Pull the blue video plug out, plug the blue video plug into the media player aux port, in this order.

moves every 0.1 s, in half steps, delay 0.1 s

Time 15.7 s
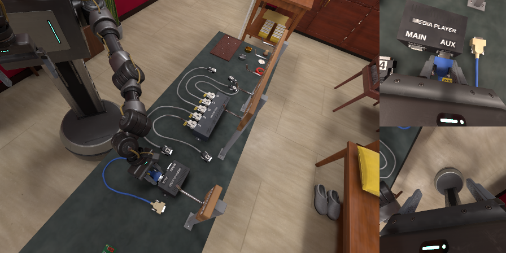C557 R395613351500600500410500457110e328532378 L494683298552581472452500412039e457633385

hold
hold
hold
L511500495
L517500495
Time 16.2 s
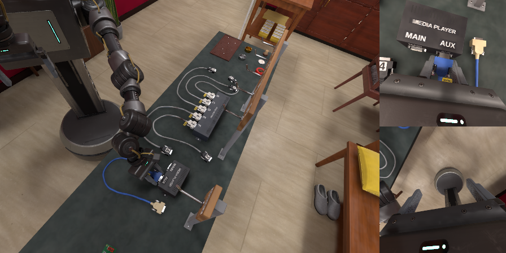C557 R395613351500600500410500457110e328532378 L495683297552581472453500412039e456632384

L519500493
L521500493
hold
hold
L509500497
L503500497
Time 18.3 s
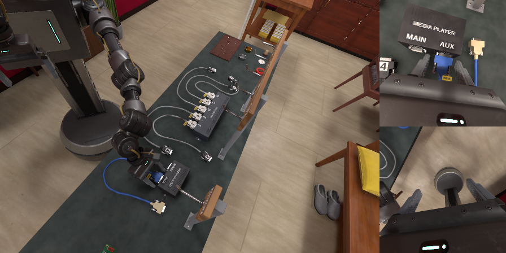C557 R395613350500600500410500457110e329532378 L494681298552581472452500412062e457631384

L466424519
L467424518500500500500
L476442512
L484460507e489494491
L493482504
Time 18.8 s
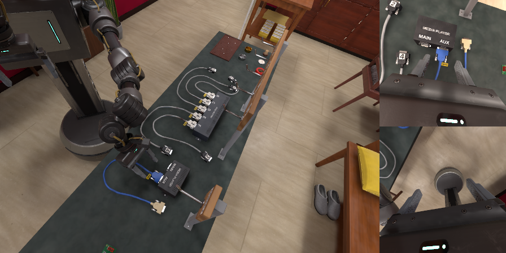C557 R395613351500600500410500457110e329532378 L486664302552580471452499412062e457627384

L497496503
hold
hold
hold
hold
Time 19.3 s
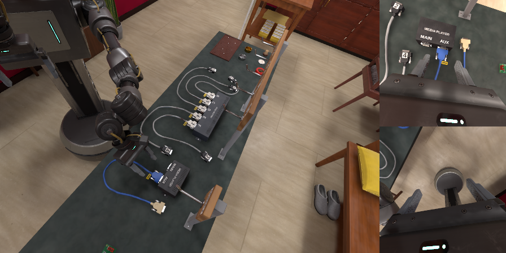C557 R395613351500600500410500457110e329532378 L486662302552581472452500412062e456627383

hold
hold
hold
hold
hold
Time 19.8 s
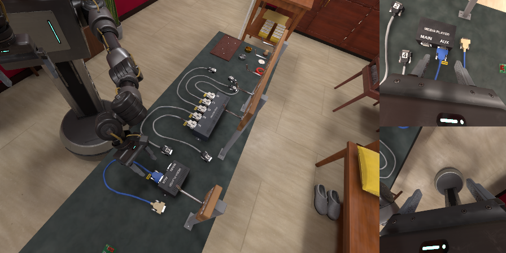C557 R395613351500600500410500457110e329532378 L486662302552581472452500412062e456627383

done
